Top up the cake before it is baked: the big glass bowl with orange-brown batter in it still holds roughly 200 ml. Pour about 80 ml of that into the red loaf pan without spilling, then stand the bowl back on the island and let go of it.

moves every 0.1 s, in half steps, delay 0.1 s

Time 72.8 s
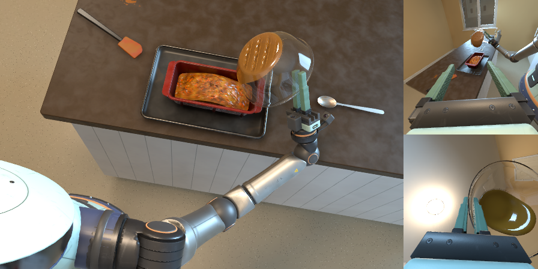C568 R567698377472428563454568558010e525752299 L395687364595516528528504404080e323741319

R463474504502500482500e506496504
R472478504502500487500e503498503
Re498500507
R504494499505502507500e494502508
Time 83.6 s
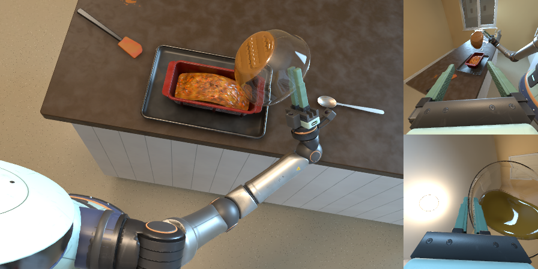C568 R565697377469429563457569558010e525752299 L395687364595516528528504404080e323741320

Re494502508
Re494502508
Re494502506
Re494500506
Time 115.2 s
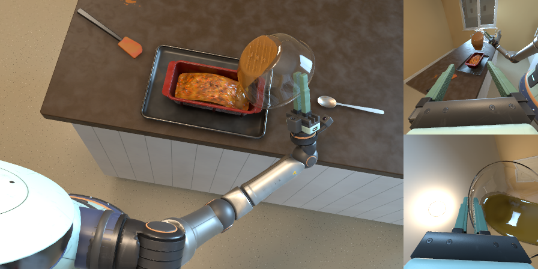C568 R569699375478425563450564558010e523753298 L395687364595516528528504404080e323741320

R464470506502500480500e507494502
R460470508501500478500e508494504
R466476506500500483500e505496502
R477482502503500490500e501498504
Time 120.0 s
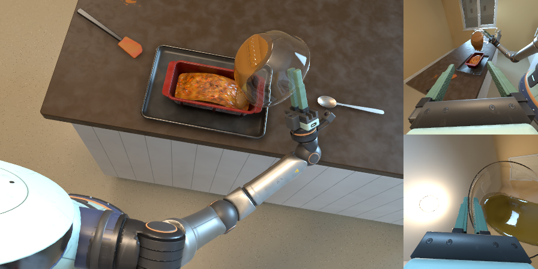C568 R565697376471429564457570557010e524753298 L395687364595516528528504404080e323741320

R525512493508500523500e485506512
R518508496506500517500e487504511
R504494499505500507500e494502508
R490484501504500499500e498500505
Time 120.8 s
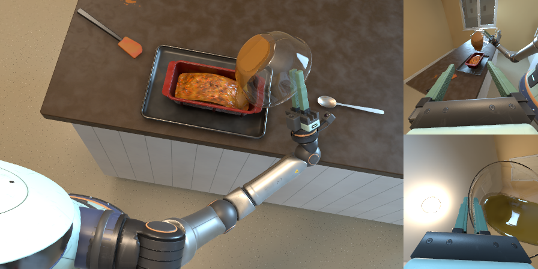C568 R564696376469430565459571557010e525752297 L395687364595516528528504404080e323741320

R473480503502500489500e505496507
R487486500503500497500e498498507
R504496499505500507500e494500508
R520502495508500516500e489504510
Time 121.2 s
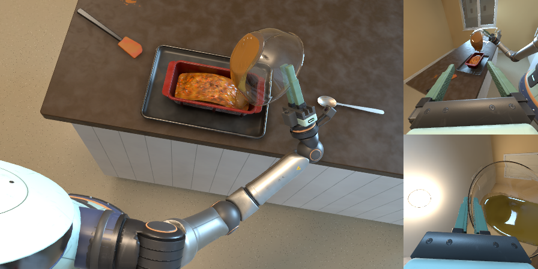C568 R560694377462435566465576555010e526752297 L395687364595516528528504404080e323741319

R530510494509500525500e483506512
R535514492508500529500e481508513
R533514492508500529500e481508513
R529512492509500526500e483506512
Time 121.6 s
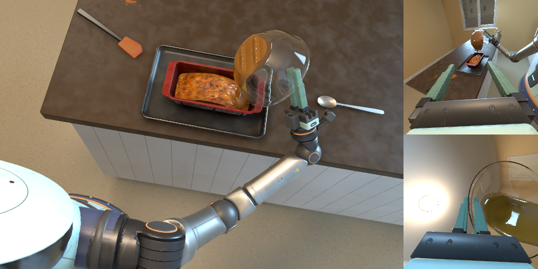C568 R567697376473428564454568558010e524753298 L395687364595516528528504404080e323741320

R518506496e489502510
R504496499e494500508
R488484502503500497500e499500504
R473476503502500489500e503498503
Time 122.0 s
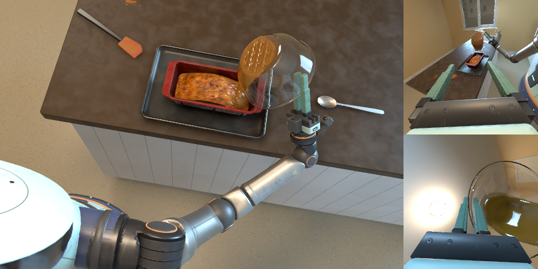C568 R570699375478425562450564559010e523753298 L395687364595516528528504404080e323741320

R467472503500502483500e505496502
R462472505499500479500e507494502
R466476506500500483500e508496504
R473480503502500489500e504498505
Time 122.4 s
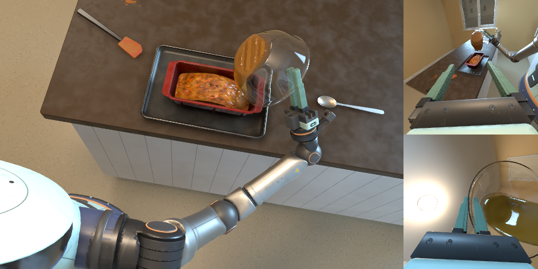C568 R562695377466432565462573556010e526752297 L395687364595516528528504404080e323741319

Re498498507
R504494499506500506500e494500508
R520502495508500516500e489502512
R532508493509500525500e483506512
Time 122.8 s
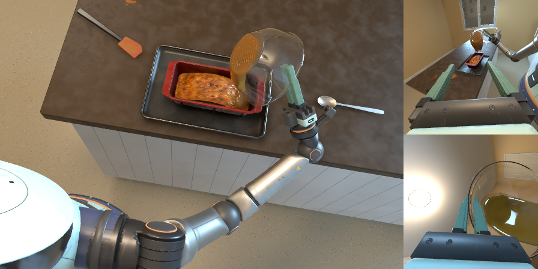C568 R561694377464433565464574556010e526752297 L395687364595516528528504404080e323741320

R535514492508500529500e481508513
R535516492508500529500e481508513
R528512494509500525500e485506512
R518508496507500519500e486504509
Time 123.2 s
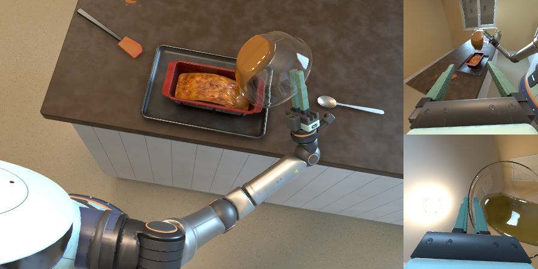C568 R569699375476426563452565558010e523753298 L395687364595516528528504404080e323741320

R503494497505500507500e492500507
R489486500503500497500e499498504
R474476505502500487500e503498503
R464472506500502481500e505498502
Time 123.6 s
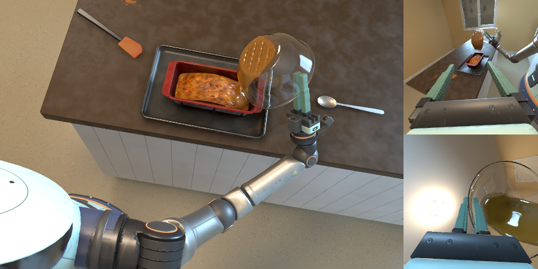C568 R568699376475426563452566558010e524753298 L395687364595516528528504404080e323742320

R463470504500500481500e507496502
R463474504500500481500e508494504
R475480502502500489500e504496505
R486486503505500496500e498498507
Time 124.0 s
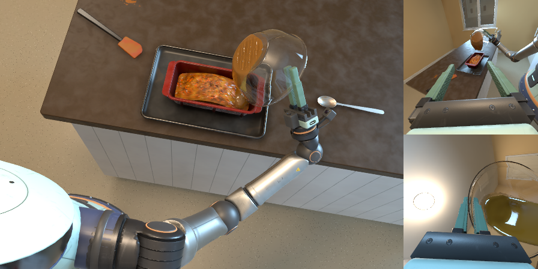C568 R561694377463434566465575556010e526752297 L395687364595516528528504404080e323741320

R504496499505500507500e493502509
R520502495506500517500e489504510
R529510492509500525500e485506512
R535514492511500530500e481508513
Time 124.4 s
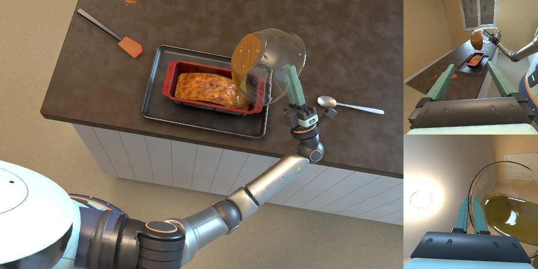C568 R563695377466432565461573556010e525752297 L395687364595516528528504404080e323741320

R535516492508500529500e481506513
R530512494507500525500e485504512
R516506497506500517500e489504510
R503496497e493504509
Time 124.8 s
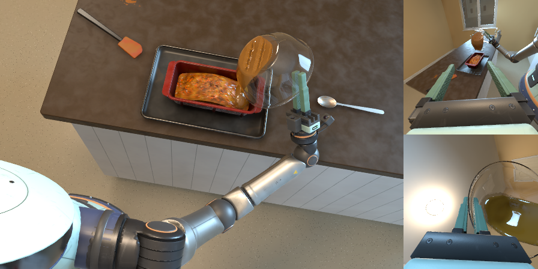C568 R570699375478425563450564558010e523753298 L395687364595516528528504404080e323741319

R487486500503500497500e500500506
R475476502502500487500e506496504
R466472506502500480500e508494504
R462470505501502478500e507494502
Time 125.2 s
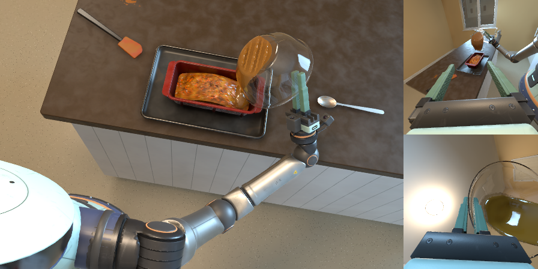C568 R567697376472428564455568557010e525753298 L395687364595516528528504404080e323741320

R464474506500500483500e505496502
R473478503502500489500e504496505
Re498500507
R504494499505500507500e494502508
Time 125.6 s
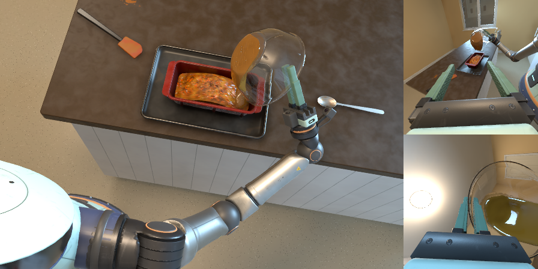C568 R560694377462434565466576556010e526752297 L395687364595516528528504404080e323741320

R520502495506500517500e489504510
R530508494509500525500e485504512
R523508494507500521500e485504512
R509500497e491504510
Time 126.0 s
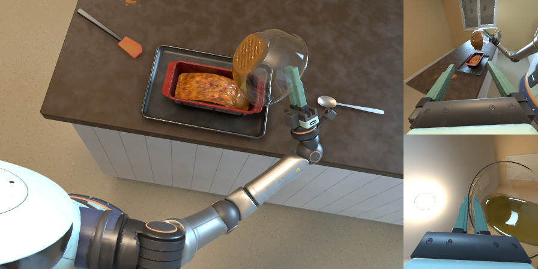C568 R564696376469430564458571557010e525752298 L395687364595516528528504404080e323741319

R501494497e494502508
Re496500506
Re494500506
Re494502508
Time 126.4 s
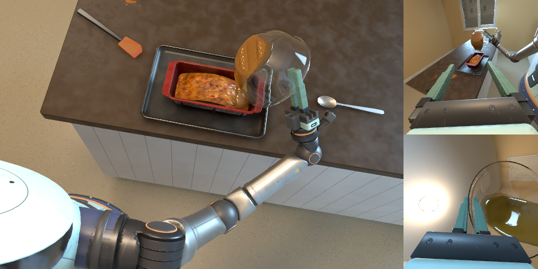C568 R565696376470430564457570557010e525752298 L395687364595516528528504404080e323741319

Re494502508
Re494502506
R499488496e494502506
Re494502506
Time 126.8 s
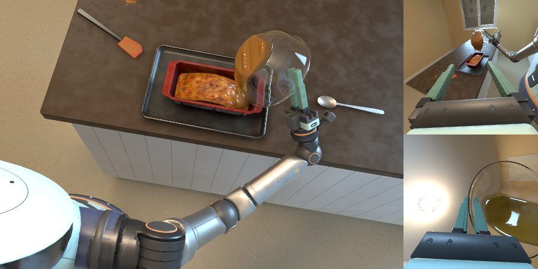C568 R565696376470430564457570557010e525753298 L395687364595516528528504404080e323741320

hold
hold
hold
hold
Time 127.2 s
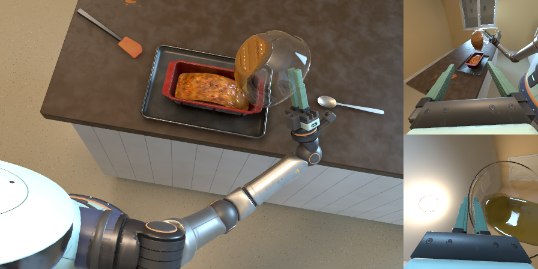C568 R565696376470430564457570557010e525753298 L395687365595516528528504404080e323741320

hold
hold
hold
hold
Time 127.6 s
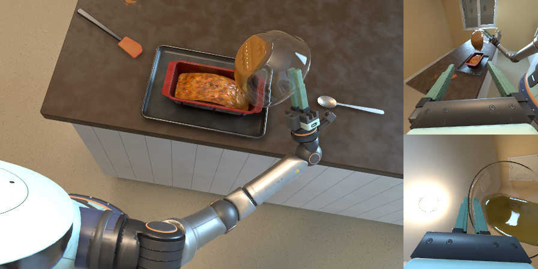C568 R565696376470430564457570557010e525753298 L395687364595516528528504404080e323741320

hold
hold
hold
R515502495508500516500
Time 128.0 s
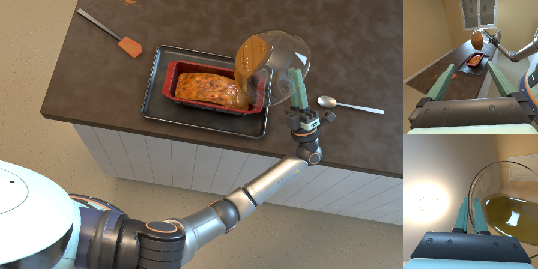C568 R565696376470430564457570557010e525753298 L395687364595516528528504404080e323741320

R530510494509500526500e483504512
R526510495508500523500e485504512
R516504497507500514500e491502510
R499492498504500505500e496502506
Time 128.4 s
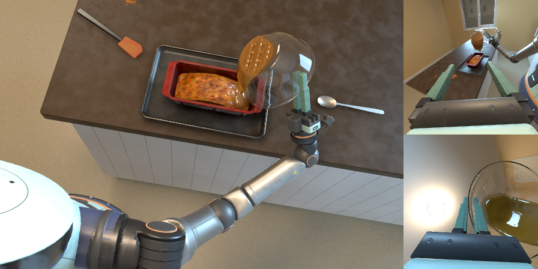C568 R570699375478425562450563559010e523753298 L395687365595516528528504404080e323742320

R485484501502500495500e501498504
R473476503501500485500e508494504
R466472506499500479500e510492503
R464472506502500480500e510494503
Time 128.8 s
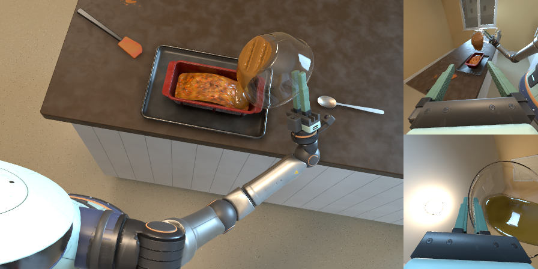C568 R566697376471429564456569557010e525752297 L395687365595516528528504404080e323741320

R467476503503500484500e506496504
R481482500501500491500e502498506
R494488500e500498506
R509498497506502511500e493504509
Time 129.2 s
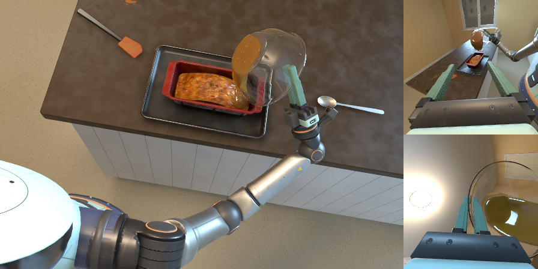C568 R561693377462435566465576555010e527751297 L395687364595516528528504404080e323741320

R524504496509502520500e487504511
R533512492509500526500e486504514
R537514491508500529500e484506514
R533516492507500527500e483508512
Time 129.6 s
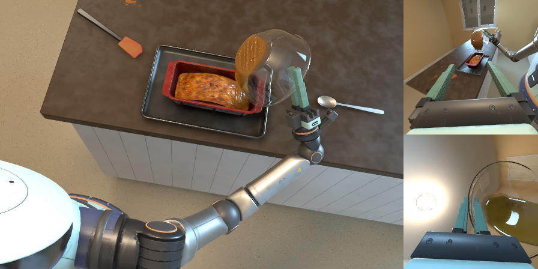C568 R567696376471429564457569558010e525752298 L395687364595516528528504404080e323741319

R525512493508500523500e487506511
Re491502510
R498492501504500505500e494500508
R484482503502500495500e500498506
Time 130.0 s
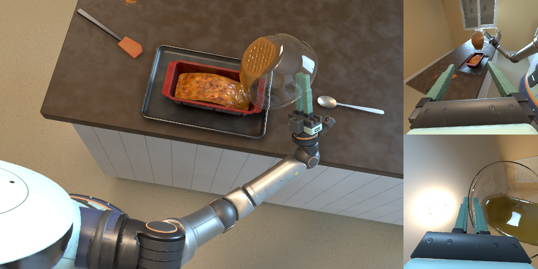C568 R571699375479425563450563559010e524753298 L395687364595516528528504404080e323741320

R472474504501500485500e506496504
R463470504502500480500e507496502
R462472505501500478500e507494502
R468478505500500483500e505496502
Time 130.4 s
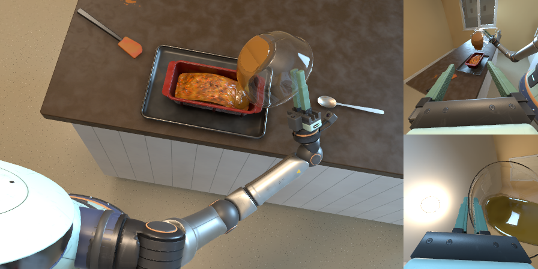C568 R565695376468430564459571557010e526752297 L395687364595516528528504404080e323741320

R477480502501500491500e501498504
R492488501504500501500e496500506
R508496497506500511500e493502509
R523506494507500519500e487506511
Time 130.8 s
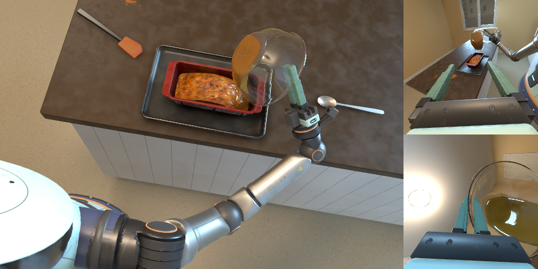C568 R561693377463434565465575556010e527751297 L395687364595516528528504404080e323741320

R533512492509500526500e483506512
R535514492510500528500e481506513
R533514492508500529500e481508513
R524510496508500523500e487506511
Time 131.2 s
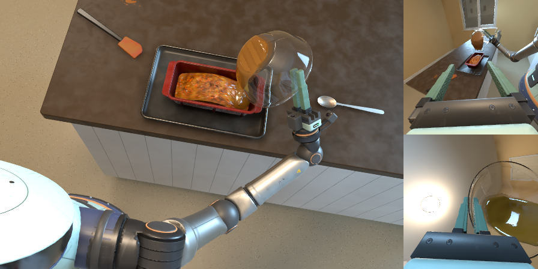C568 R569697375474427563453567558010e524753298 L395687365595516528528504404080e323741320

R513504495507500514500e491502510
R497494499503500503500e494500506
R485482501502500493500e499498504
R472474504501500485500e505496502
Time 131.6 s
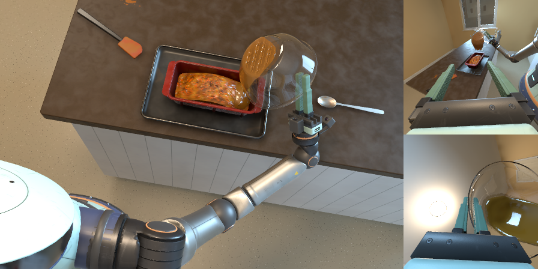C568 R570699375477426563451565558010e524753298 L395687364595516528528504404080e323741320

R464470506500500481500e507496502
R462472507500500481500e505496502
R468476505503500484500e506496504
R479482501503502490500e502498506
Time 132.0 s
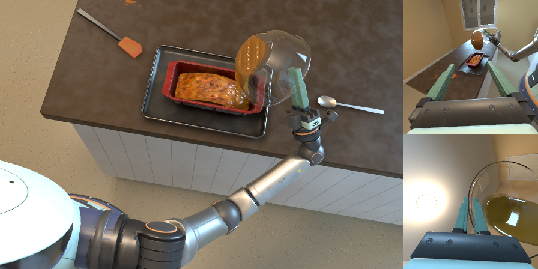C568 R563694376465433565462574556010e527751297 L395687364595516528528504404080e323741320

Re498500505
R509498497506500511500e493502509
R522506496507500521500e488506513
R532512493509500526500e483508512
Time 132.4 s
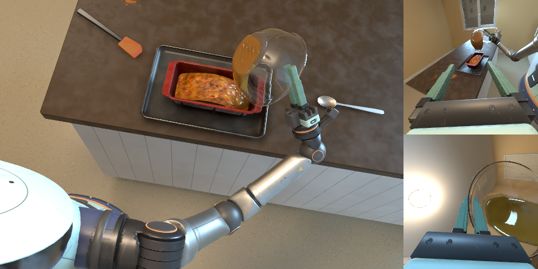C568 R563694376465433565463574556010e526752297 L395687364595516528528504404080e323742320

R535514492510500528500e483506512
R533514492508500529500e484506514
R527512493506500523500e485506512
Re491502510
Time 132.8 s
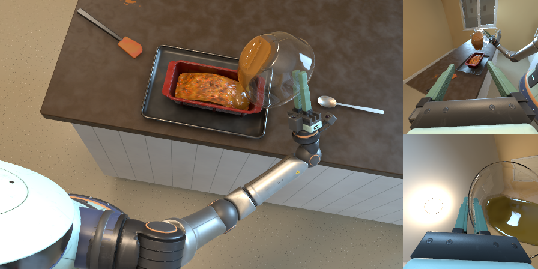C568 R570698375477426563451565558010e524753298 L395687365595516528528504404080e323741320

R499494498506500504500
R484482503504500494500e500498506
R470474506502500487500e506498504
R463470504500500481500e507496502
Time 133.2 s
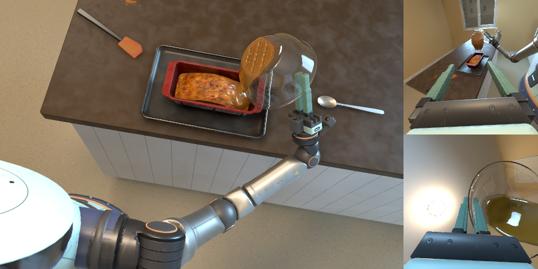C568 R569698375475427563453566558010e525752298 L395687365595516528528504404080e323741320

R463472504499500479500e509494501
R468476505500500483500e507494502
R476482504503500490500e502498506
R492490501504500501500e496500508
